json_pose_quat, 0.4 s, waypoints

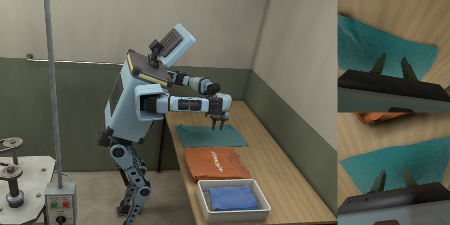R 534 -91 922, 0 0 -100, -100 -1 0, 44. L 538 86 927, 2 -2 -100, 100 9 2, 43. Base. Camera -276 -1764 1981, 23 85 -47, 97 -21 11
{"right": {"position": [0.534, -0.091, 0.922], "rotation": [0.000, -0.711, 0.703, -0.001], "gripper": 0.044}, "left": {"position": [0.538, 0.086, 0.927], "rotation": [0.016, 0.674, 0.739, -0.002], "gripper": 0.043}, "base": [0.000, 0.000, 0.000]}

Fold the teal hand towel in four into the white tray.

{"right": {"position": [0.538, -0.094, 0.851], "rotation": [-0.004, -0.711, 0.703, 0.007]}, "left": {"position": [0.537, 0.079, 0.855], "rotation": [0.004, 0.716, 0.698, 0.001]}}
